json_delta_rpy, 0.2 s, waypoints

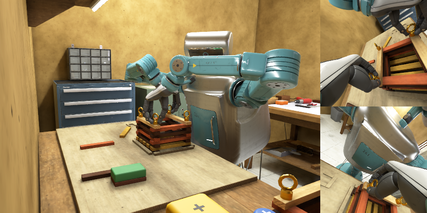R 371 9 141, 0 0 -100, -98 22 0, 11, tips 15 34 124, 21 60 125, 4 60 125. L 502 149 139, 0 1 -100, -56 83 1, 10, tips 16 -36 123, 21 -61 125, 4 -61 124. Base. Camera 877 891 338, -46 -87 -18, -89 46 1

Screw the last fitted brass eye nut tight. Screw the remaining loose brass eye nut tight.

{"right": {"position": {"x": 0.2, "y": 0.3, "z": -0.2}, "rotation": {"roll": 0.0, "pitch": 0.0, "yaw": -21.0}, "grip": 0.00, "thumb": {"thumb_x": 1.1, "thumb_y": 6.7, "thumb_z": -1.9}, "index": {"index_x": -0.2, "index_y": -6.3, "index_z": -1.5}, "middle": {"middle_x": 0.1, "middle_y": -1.5, "middle_z": -1.2}}, "left": {"position": {"x": 0.7, "y": 2.0, "z": 0.0}, "rotation": {"roll": 0.0, "pitch": 0.0, "yaw": -21.5}, "grip": 0.00, "thumb": {"thumb_x": -0.5, "thumb_y": -10.1, "thumb_z": -3.9}, "index": {"index_x": -0.5, "index_y": 7.7, "index_z": -2.5}, "middle": {"middle_x": 0.3, "middle_y": 3.1, "middle_z": -1.2}}, "base": {"forward": -0.1, "left": -0.1, "turn_left": 0.0}}
